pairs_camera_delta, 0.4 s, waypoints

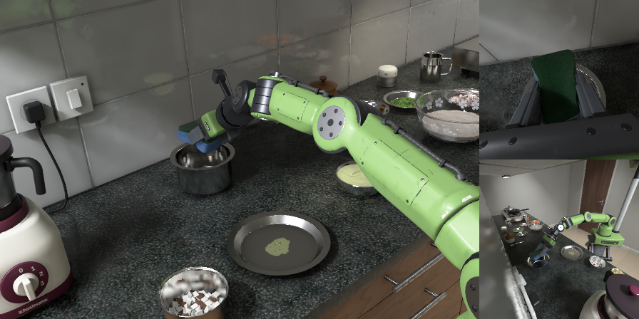R -82 -59 1180, -49 25 84, 76 -36 55, 47. Camera 1508, -7 -87 -48

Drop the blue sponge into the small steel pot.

position x=+4 y=+35 z=+18 rotation rx=-0.3 ry=+0.0 rz=-0.3 grip=-2
